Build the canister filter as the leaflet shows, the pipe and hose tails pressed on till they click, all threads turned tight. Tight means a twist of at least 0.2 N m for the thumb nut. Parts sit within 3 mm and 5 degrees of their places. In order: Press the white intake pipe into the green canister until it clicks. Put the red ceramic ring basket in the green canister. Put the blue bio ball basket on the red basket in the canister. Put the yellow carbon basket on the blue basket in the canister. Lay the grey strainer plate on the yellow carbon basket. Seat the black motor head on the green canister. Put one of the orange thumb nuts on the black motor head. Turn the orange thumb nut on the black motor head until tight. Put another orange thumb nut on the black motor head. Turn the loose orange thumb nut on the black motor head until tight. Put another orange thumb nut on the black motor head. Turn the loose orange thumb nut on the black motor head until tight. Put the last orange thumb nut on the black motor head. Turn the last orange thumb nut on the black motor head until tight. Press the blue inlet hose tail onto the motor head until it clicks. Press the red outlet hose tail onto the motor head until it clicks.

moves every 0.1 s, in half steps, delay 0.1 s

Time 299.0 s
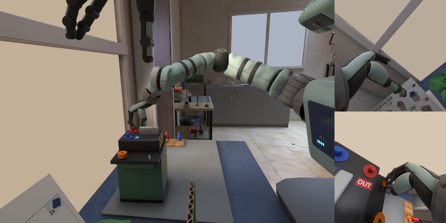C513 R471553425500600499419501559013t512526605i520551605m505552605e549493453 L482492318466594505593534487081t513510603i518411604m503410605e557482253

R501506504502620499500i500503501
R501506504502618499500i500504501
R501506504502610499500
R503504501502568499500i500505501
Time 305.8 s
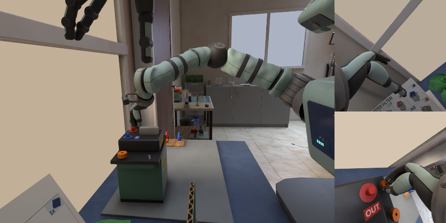C513 R470553426500600499463501593013t512526605i520551605m505551605e544492439 L482492318466594505593534487081t513510603i518411604m503410605e557482253

R502492499500520500500i500503501m500503501
R505488502500432500500
R510488503500392500500i500499500m500501500
R509490501499384503500i500499500m500499500
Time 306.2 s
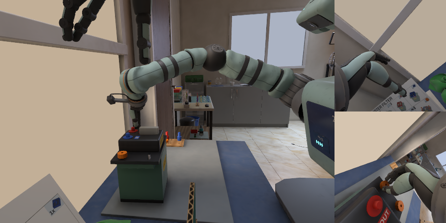C513 R470553426501600500479500598015t512526605i520554606m505554606e542492435 L482492318467594505593534487081t513510603i518411604m503410605e557482253

R504494501498384501500
R503498501498384501500e541532602
R503500503498382501500
R504500505498384501500
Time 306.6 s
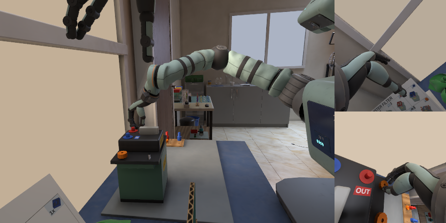C513 R471552425500600500411500545015t512526605i520553605m505553606e552494458 L482492319466594505593534487081t513510603i518411604m503410605e557482253

R502506506498384501500
R502510506498392501500
R501506504498434501500
R500502500498476501500
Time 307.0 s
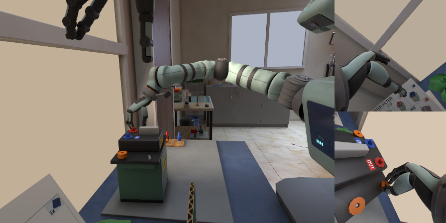C513 R471553426500600501408500462015t512526605i520553605m505553606e557506471 L482492319466594505593534487081t513510603i518411604m503410605e557482253

hold
hold
hold
hold
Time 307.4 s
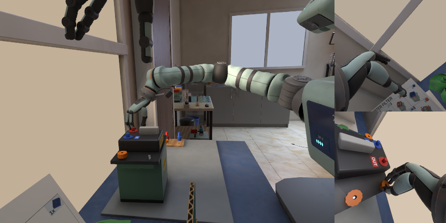C513 R471553426500600500412500452014t512526605i520553605m505553606e557508472 L482492319466594505593534487081t513510603i518411604m503410605e557482253

R503500501
hold
R504498501
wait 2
R502502499499550498500
R504504499501598497500
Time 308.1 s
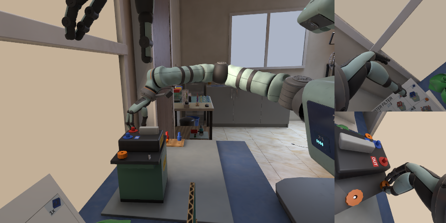C513 R471553426500600500412500452015t512526605i520553605m505553605e557508472 L482492319466594505593534487081t513510603i518411604m503410605e557482253

R504504499502614499500
R501504497500618500500e467446429
R500504500500620500500
R500504500502618499500
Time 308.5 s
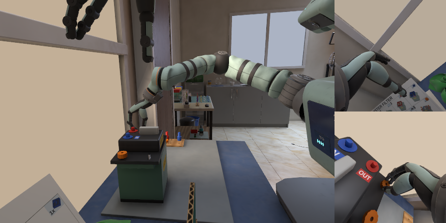C513 R471554426500600499405501530015t512526605i520553606m505553605e553496462 L483492319466594505593534487081t513510603i518411604m503410605e557482253

R500504500502618499500
R503502501502618499500
R503502501502618499500m501503502
R503498501502602499500
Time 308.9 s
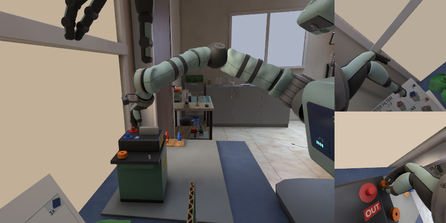C513 R471554426500600499463501593013t512526605i520552605m505551604e544492439 L482492318466594505593534487081t513510603i518411604m503410605e557482253

R502492499500518500500m501504502
R504488501501430502500
R508488504499390503500
R508490504498384501500m499500500
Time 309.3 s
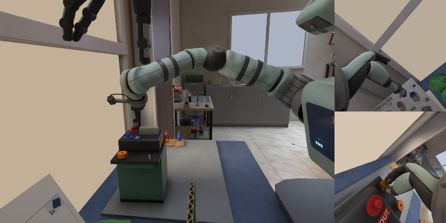C513 R470553426500600500468500595015t512526605i520553606m506554606e545491441 L482492318467594505593534487081t513510603i518411604m503410605e557482253

R505494502498384501500m499499499e541514608
R503498501498382501500
R503498501498382501500m500499499
R503500503498384501500
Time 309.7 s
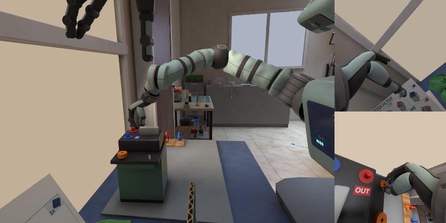C513 R471552426501600500406501535015t512526605i520553606m505553605e554496463 L482492319466594505593534487081t513510603i518411604m503410605e557482253

R503504503498384501500
R502508506499400503500
R501508504498482501500
R502506499497570499500e492464475 Le497500503
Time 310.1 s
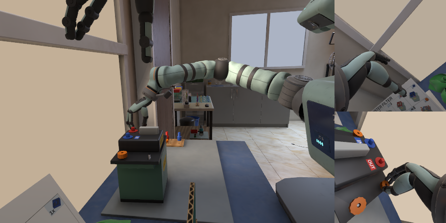C513 R471553426500600501407500464015t512526605i520553606m505553605e557506471 L482492319466594505593534487081t513510603i518411604m503410605e557482253

R503504497499608498500
R499504498500618500500
R498506501500620500500
R499506503502620499500m500499500e451468394
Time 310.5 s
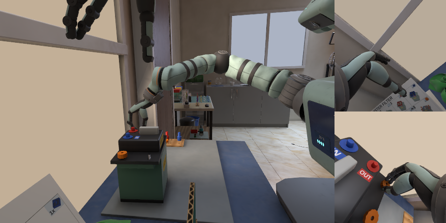C513 R471554425500600499408501540014t512526605i520551605m506553605e551494458 L483492318466594505593534487081t513510603i518411604m503410605e557482253

R499504504502620499500
R499504504502620499500i500502501
R501502504502618499500i500503501
R501498502502602499500m500501501
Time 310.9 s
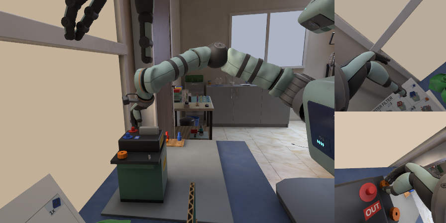C513 R470554426500600499473501596013t512526605i520550605m505552605e541493433 L482492318466594505593534487081t513510603i518411604m503410605e557482253

R503492501502520499500i501505501
R505488502501432502500i501505501
R508488506499394503500i500502500
R508490504499384503500i500499500
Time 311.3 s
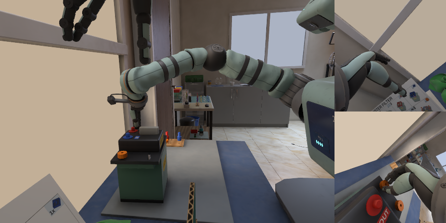C513 R470553426501600500479500598015t512526605i520554606m506553606e542492435 L482492318467594505593534487081t513510603i518411604m503410605e557482253

R504494501498384501500e543512606
R503498501500384500500
R503498501498382501500
R503498503498384501500
